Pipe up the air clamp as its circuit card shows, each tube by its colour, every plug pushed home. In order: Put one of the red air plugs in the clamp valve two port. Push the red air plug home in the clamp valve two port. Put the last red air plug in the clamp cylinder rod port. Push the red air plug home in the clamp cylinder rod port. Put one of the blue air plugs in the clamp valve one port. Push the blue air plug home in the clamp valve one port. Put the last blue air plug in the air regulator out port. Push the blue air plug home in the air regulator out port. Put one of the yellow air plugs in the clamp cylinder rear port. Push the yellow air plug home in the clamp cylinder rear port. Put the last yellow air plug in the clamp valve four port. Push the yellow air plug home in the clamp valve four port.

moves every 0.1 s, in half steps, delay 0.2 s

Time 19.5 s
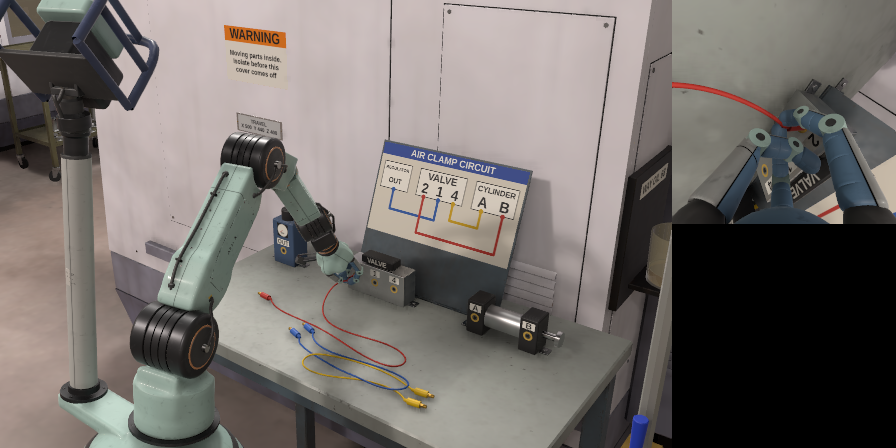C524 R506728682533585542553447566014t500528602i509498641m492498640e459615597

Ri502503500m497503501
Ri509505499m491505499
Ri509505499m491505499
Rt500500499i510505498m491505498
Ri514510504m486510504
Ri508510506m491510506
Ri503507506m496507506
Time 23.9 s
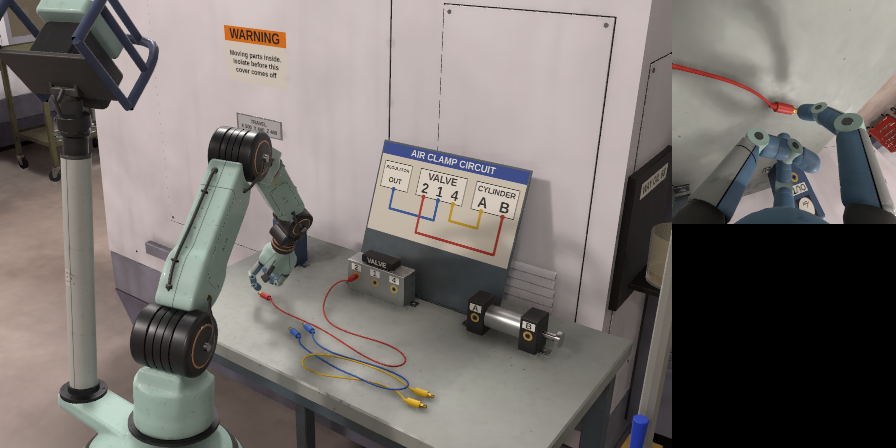C524 R454731676470591529436458564038t500528602i523513646m477513647e454614598

R500524500
R500516500
R500508500
hold
hold
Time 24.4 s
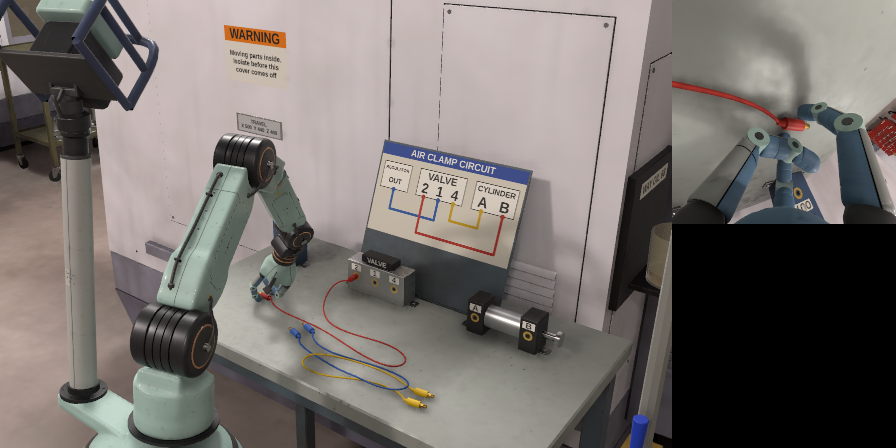C524 R454737676470591530435458563038t500528602i523514646m477514647e455617601

R499500498500498500500i501499500
R499494498i501499501m499498500
hold
R500496500m500499500
Ri499500500m501501500
hold
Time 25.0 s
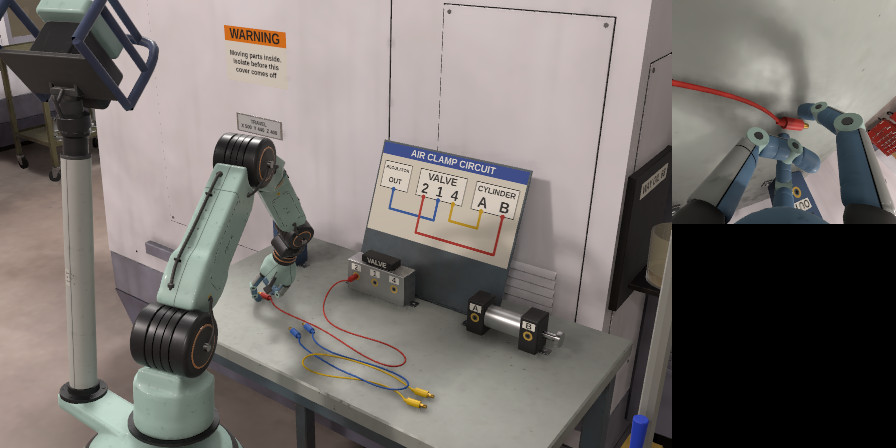C524 R454736676470591529435458563038t500528602i524513647m476512647e455616600

Ri491496499m509496500
Ri483491494m516491495
Ri481489490m519489491
Ri481489489m519489489
Ri481490487m519491487
Ri480494487m520494487
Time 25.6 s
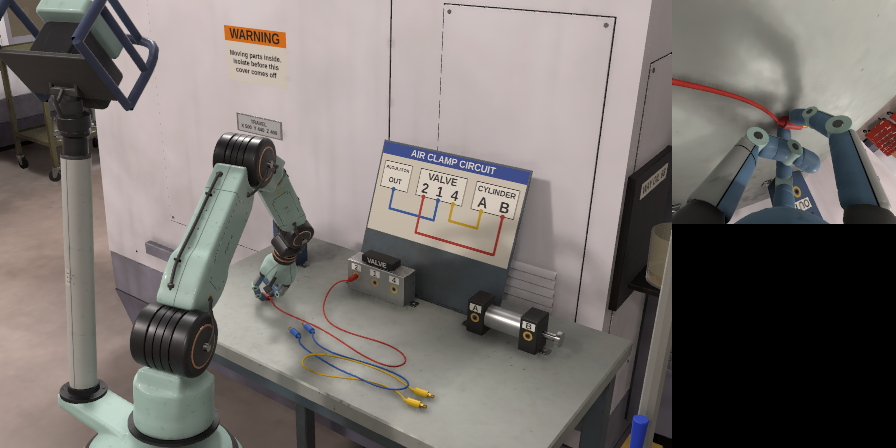C524 R454736676470591529435458563020t500528602i512505643m488505643e455616600

Ri480496487m521497487
Ri480498488
hold
Rt500500499
hold
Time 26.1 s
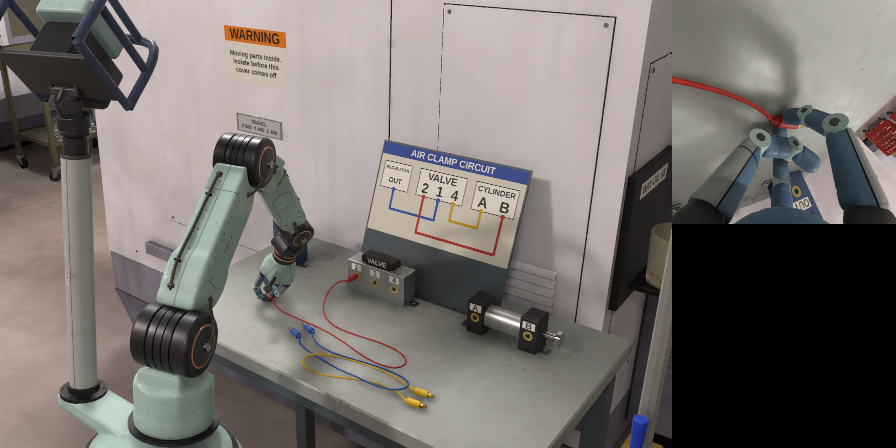C524 R454736676470591529435458563019t500528602i512501642m488501642e455616600

hold
R499478498
R505454496500502500500
R532436479500510500500
R563432458500516500500
R589448441500522500500
R599476435498524501500
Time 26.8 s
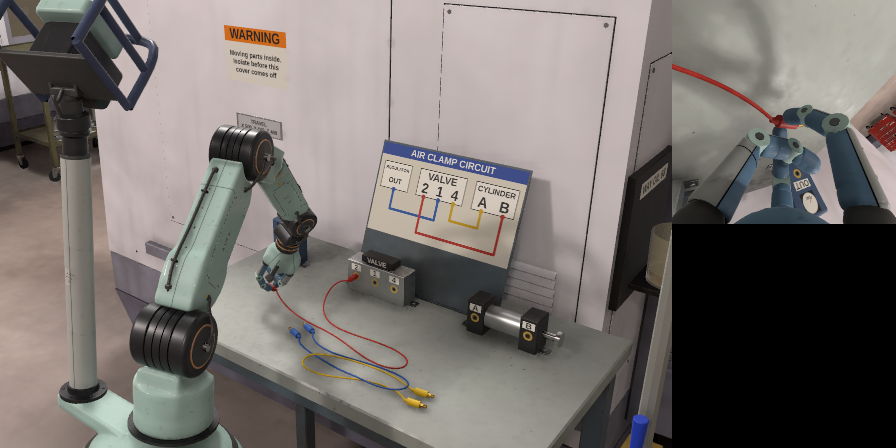C524 R461723672472590532439457567019t500528601i512501642m488501642e455608591

R603492433498526501500
R605498435500530500500
R603498433499532498500
R602498432497534499500
R599500435499534498500
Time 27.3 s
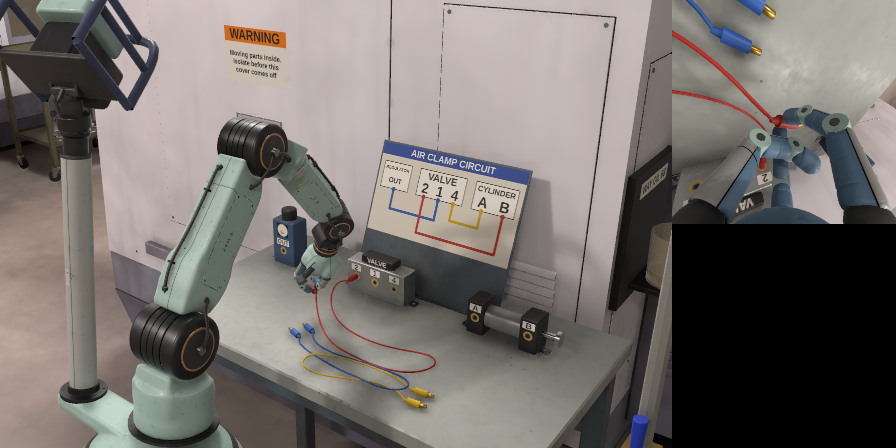C524 R493720652482590539462457582019t500528601i512501642m488501642e463603580

R597500436499536498500
R597500436500538500500
R600500437500538500500
R598500438497536499500
R598500438497538499500
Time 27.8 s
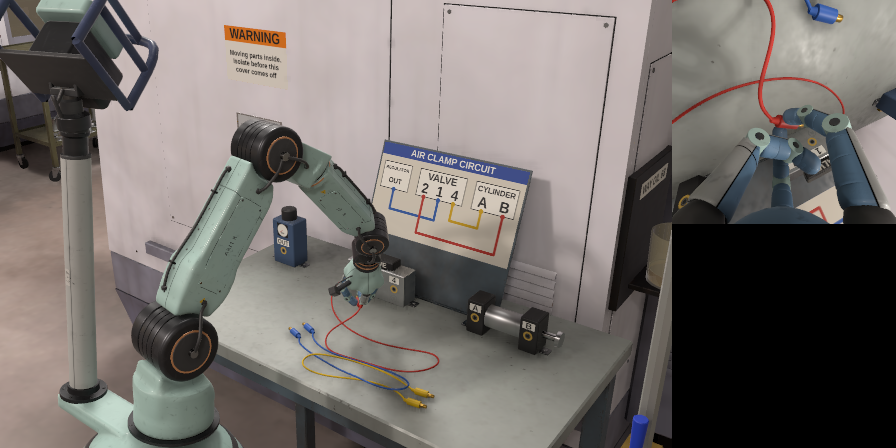C524 R518720635495590543490457590019t500528601i512501642m488501642e470603571

R599500439499538498500
R599498439500538500500
R599498441500536500500
R599500441499534498500
R600498443499534498500
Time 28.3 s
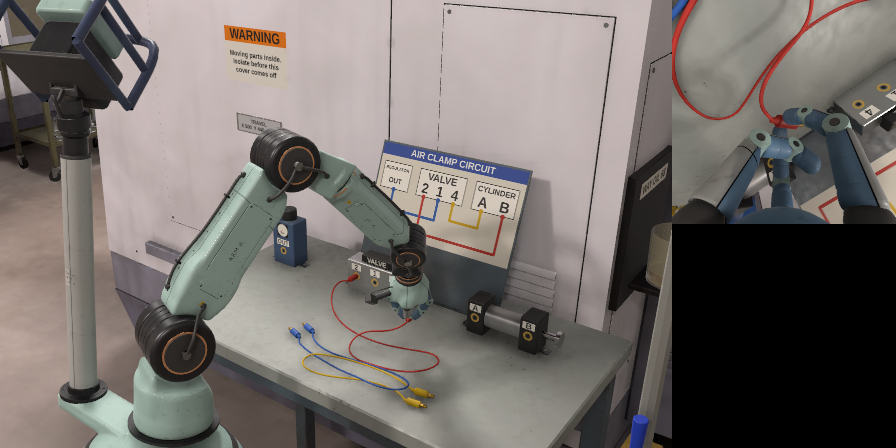C524 R546719619509591541522458588019t500528601i512501642m488501642e479606565

R600498443499532498500
R602500442499530498500
R603504444499528498500
R606514452500526500500
R601524467500522500500
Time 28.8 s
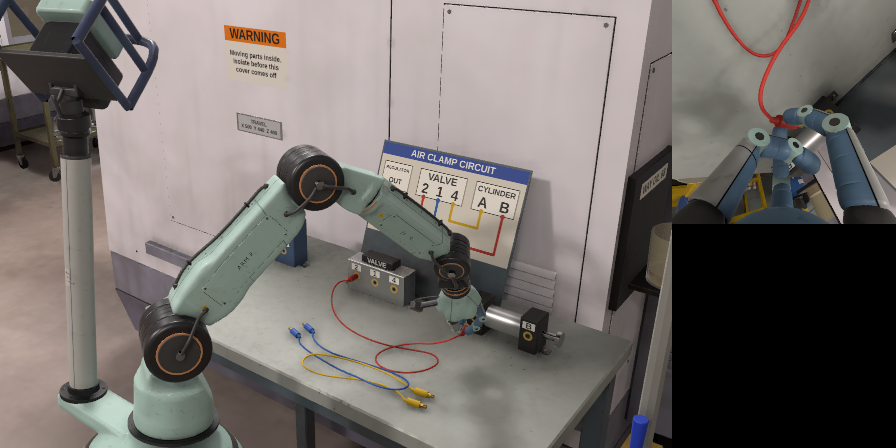C524 R574719603521591537546458578019t500528601i512501642m488501642e491614561

R577532499499516498500
R546534534499510498500
R524524540
R517510526499502498500
R510502513
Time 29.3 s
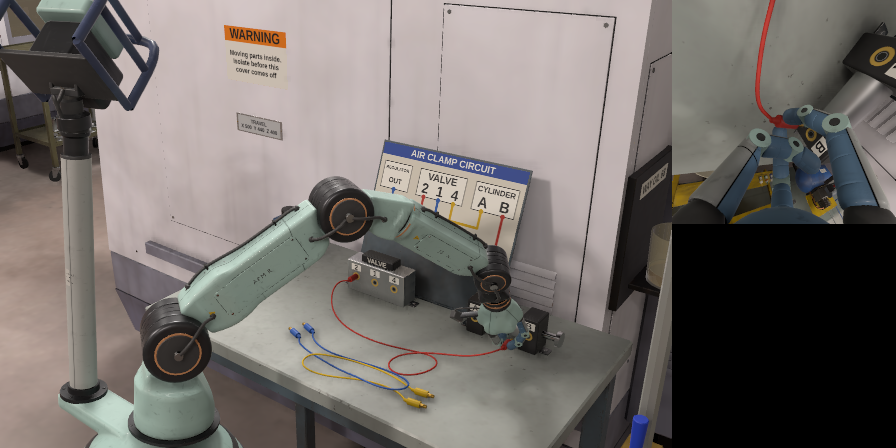C524 R592727604525591533556458571019t500528601i512501642m488501642e502629562

hold
hold
hold
hold
R514498497
R525496492
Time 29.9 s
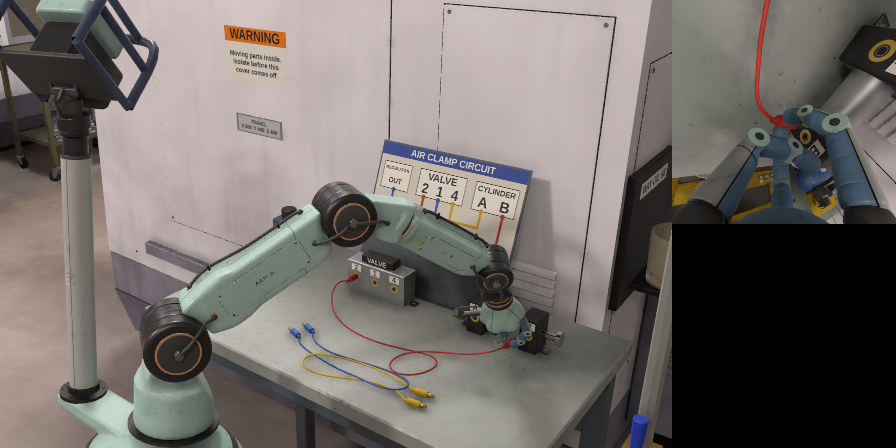C524 R594727605526591533556458571019t500528601i512501642m488501642e503630563

R528498493
R525498497
R517500504
R510500509501500497500
R507500512
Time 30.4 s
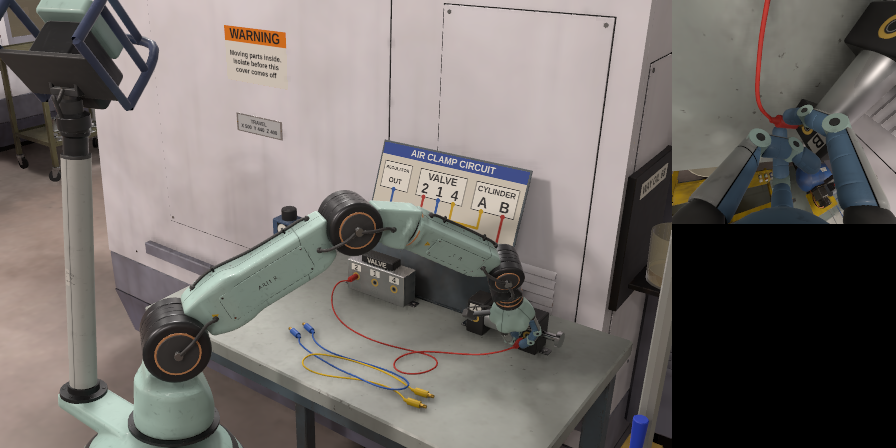C524 R600727604526591533556458571019t500528601i512501642m488501642e506635562

R509500512
R509500512
R509500512
R510500513500500500500
R510500515
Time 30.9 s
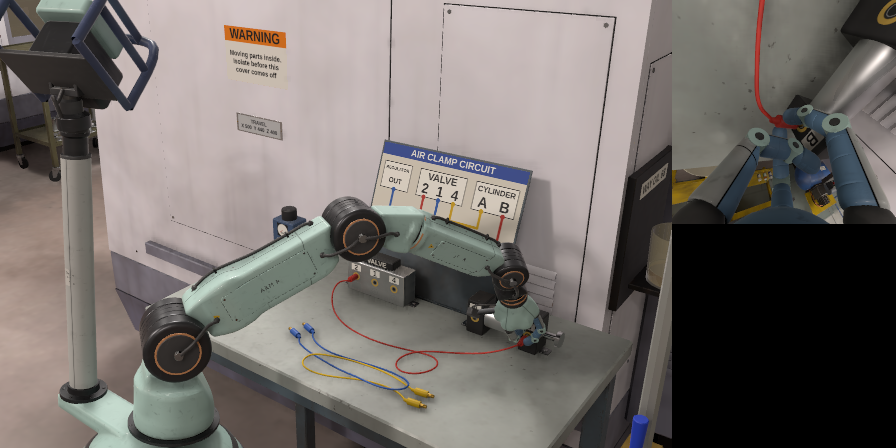C524 R602727607527590533556457571019t500528601i512500642m488500642e507638564

R510500513
R507500508
R503502503
R500502500
R499502498
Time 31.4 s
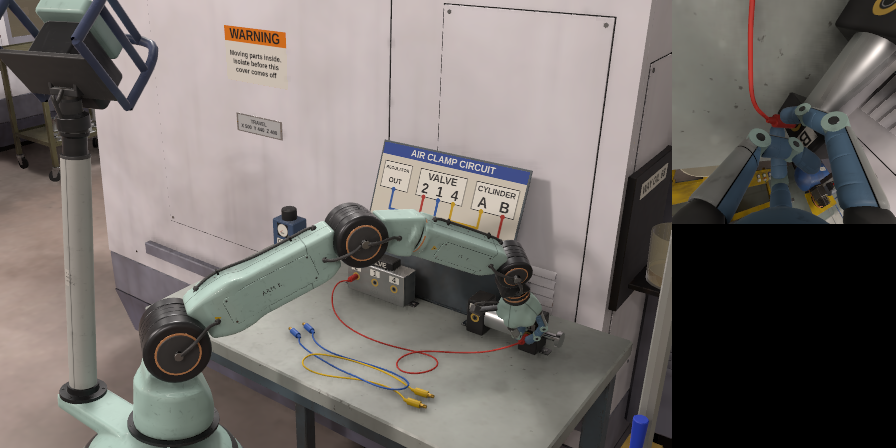C524 R603727609526591533556458571019t500528601i512497640m488498640e508641564

hold
R500500500
R501500502
Rt500500501i500503499m501503499
Rt500500499i509505499m491505499
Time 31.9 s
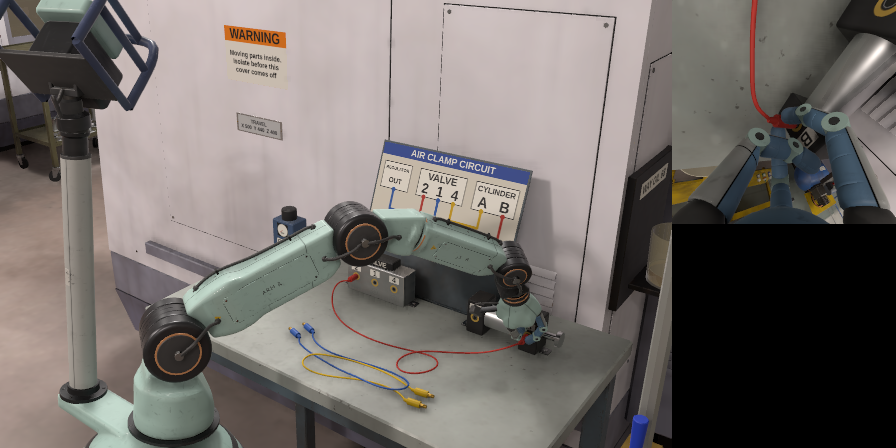C524 R603727609527590533556457571019t500528601i512498641m488498641e508640564

Ri509505498
Rt500500499i509505498m491505498
Ri508508503m492508503
Rt500500501i501506505m498507505
Ri495504504m504504504
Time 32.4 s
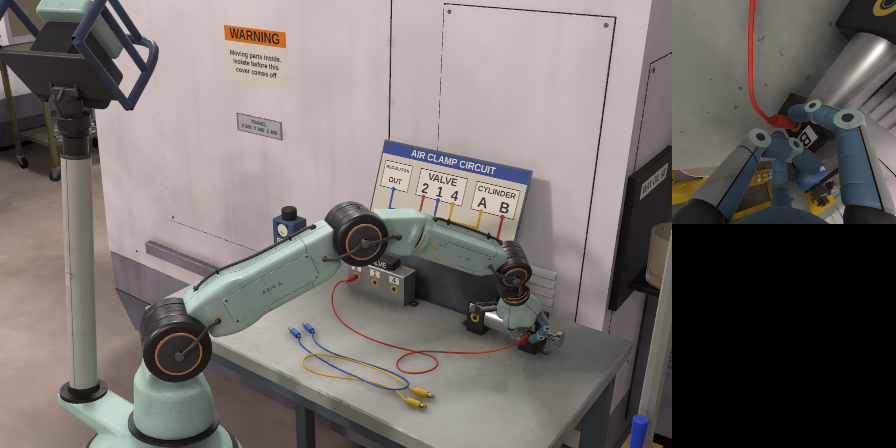C524 R603727609527590533556457571034t500528601i523506640m478506640e508640564

Rt500500502i494502504m505502504
Rt500500501i497501503m503501503
Ri499501503
hold
Rm501500500
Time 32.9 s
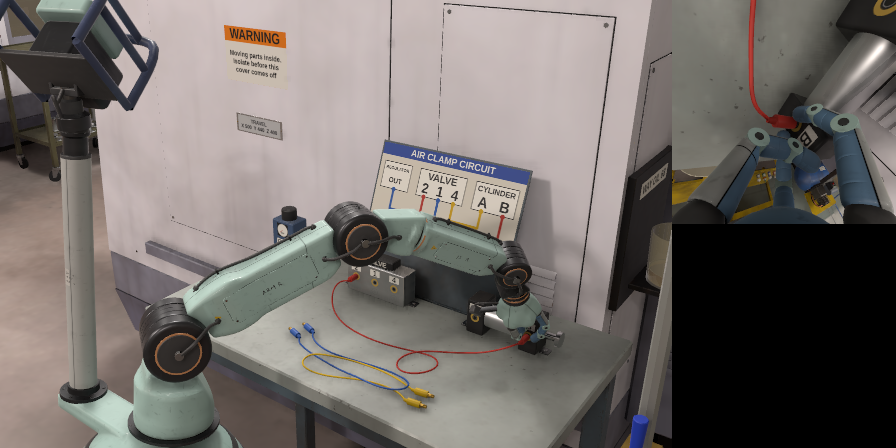C524 R603727609527590533556457571031t500528602i518510647m481511646e508640564

Rm501500500
R499500498
R493502492506500498500
R487504484512500493500
R484504481513500490500
R486504482510500492500
R492504486506500493500
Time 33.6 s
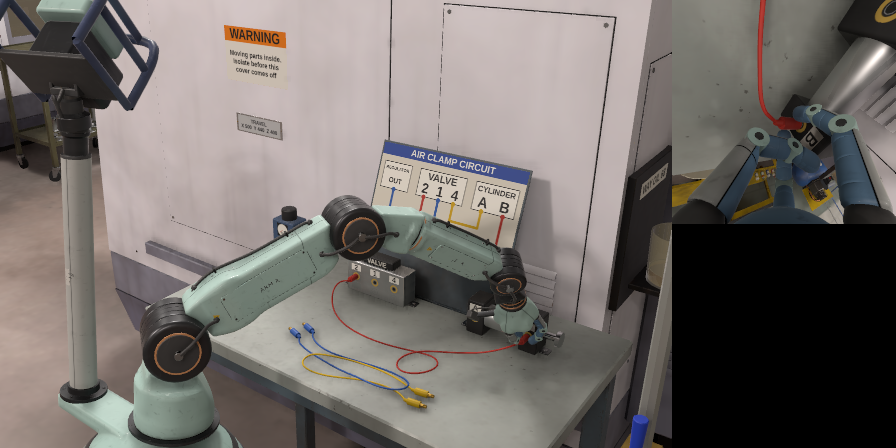C524 R601727606531586540553449568031t500528602i518510647m482510646e506635562

R495502493
hold
hold
hold
hold
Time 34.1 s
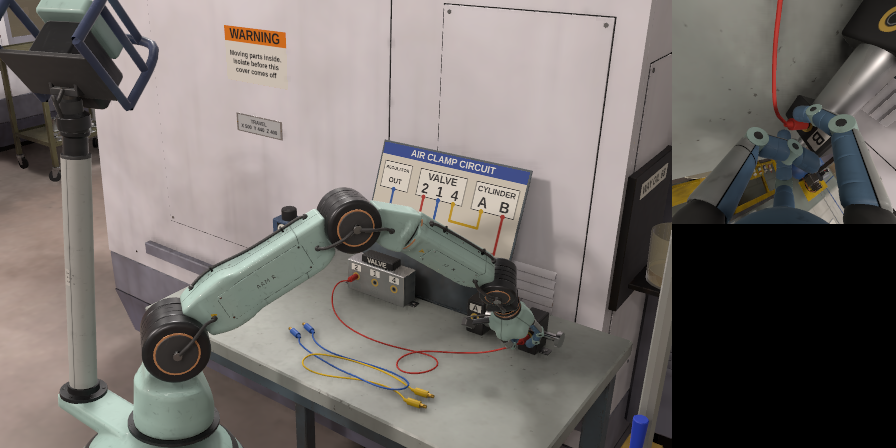C524 R600728604533585542552447567031t500528602i518510647m482510646e505632560

Ri491495500m509495500
Ri481489489m519489489
Ri481489489m519489489
Ri481490487m519490487
Ri481493486m519493486
Ri479496486m520496486
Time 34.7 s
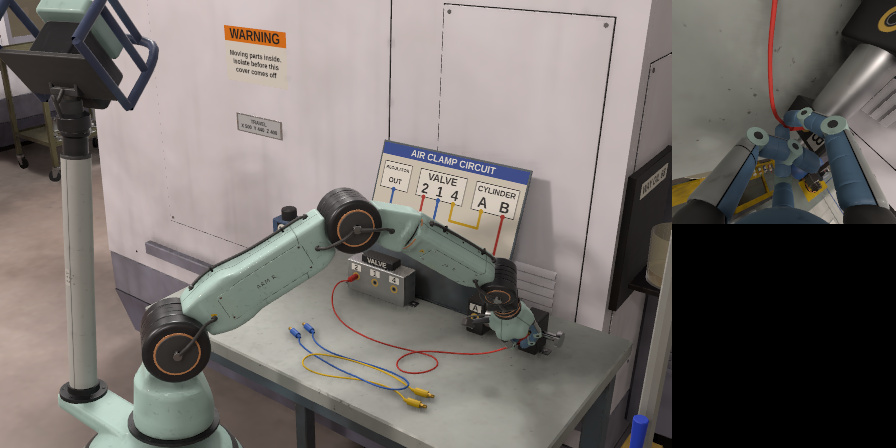C524 R600728604533585542552447567015t500528602i509501642m491501642e505632561

Ri480498487
Ri480499489m519499489
Ri481500489
hold
hold
R505502507
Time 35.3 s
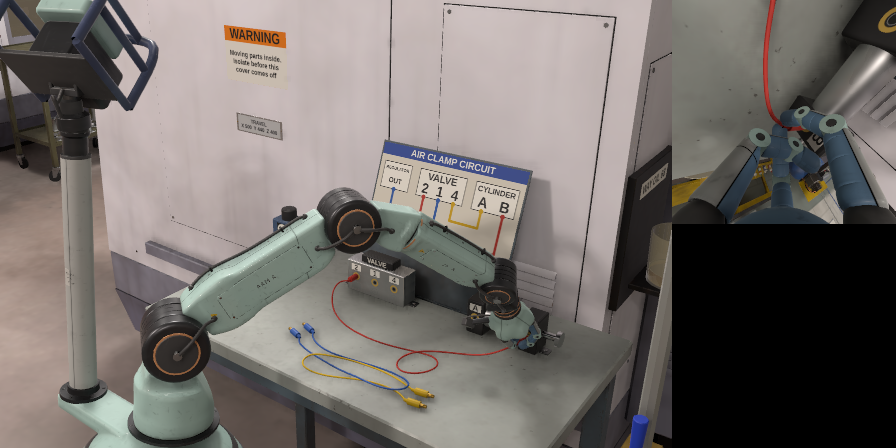C524 R600728604533585542552447567014t500528602i509499641m492499640e505632560

R510502515
R517500521
R518500523
R519500527
R523502530t500500499
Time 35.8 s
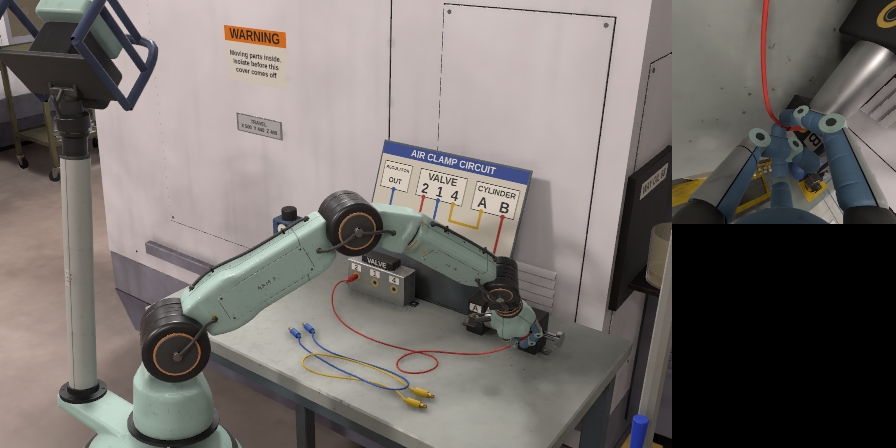C524 R602727607533585541552447567017t500528602i510494639m492494638e506635562

R519500527
R515500522
R514500520
R511500517t500500501
R504502509
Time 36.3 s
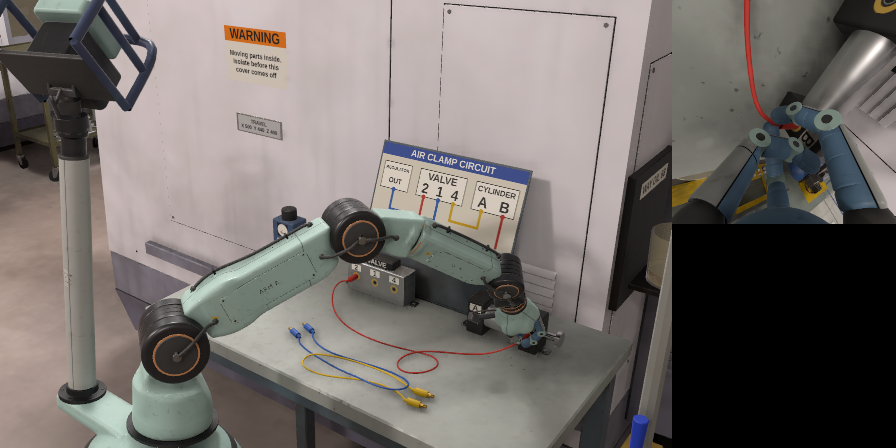C524 R604727609533585541553447567024t500528601i510487636m493487635e508638563

R498502501
R491502495
R489502489
R493502492
R494500496t500500498i480502489m519501489
